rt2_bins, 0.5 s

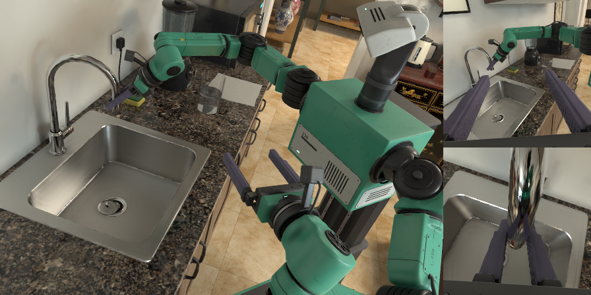R 507 -497 391, 61 -34 -71, -48 -88 0, 23. L 407 57 600, -16 -98 -8, -99 16 0, 80. Camera 756 440 992, -47 -65 -60, -87 47 18

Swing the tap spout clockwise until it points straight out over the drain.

0 150 157 128 128 128 103 188 128 128 128 128 128 128 0
